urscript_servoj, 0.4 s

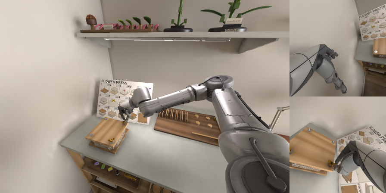R joints 76 67 -84 125 48 -49 61, 629 -151 105, 6 3 -100, 86 50 6, 0, tips 17 39 133, 18 61 135, 7 48 68, -11 47 61. L joints 102 94 -66 113 -85 83 -136, 504 302 379, 0 0 -100, -100 0 0, 104, tips 9 10 133, 25 -112 135, 6 -113 135, -11 -113 131. Torso joints 682. Base. Head -27 30. Camera 136 -40 555, 77 -39 -51, -45 -89 0
servoj([1.3181, 1.1772, -1.4584, 2.1752, 0.8411, -0.8524, 1.0638]) # right
rq_move(255) # right
set_thumb([0.017, 0.039, 0.133]) # right
set_index([0.018, 0.061, 0.135]) # right
set_middle([0.007, 0.048, 0.068]) # right
set_ring([-0.011, 0.047, 0.061]) # right
servoj([1.7832, 1.6448, -1.1539, 1.9664, -1.4759, 1.4491, -2.3650]) # left
rq_move(0) # left
set_thumb([0.009, 0.010, 0.133]) # left
set_index([0.025, -0.112, 0.135]) # left
set_middle([0.006, -0.113, 0.135]) # left
set_ring([-0.011, -0.113, 0.131]) # left
set_torso([0.682])
set_base([0.000, 0.000, 0.0000])
set_head([-0.4666, 0.5279])

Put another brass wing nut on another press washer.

servoj([1.3568, 1.2102, -1.4446, 2.1914, 0.9108, -0.8594, 1.0327]) # right
rq_move(224) # right
set_thumb([0.016, 0.030, 0.134]) # right
set_index([0.017, 0.070, 0.136]) # right
set_middle([0.006, 0.049, 0.077]) # right
set_ring([-0.011, 0.043, 0.070]) # right
set_base([0.000, 0.000, -0.0001])
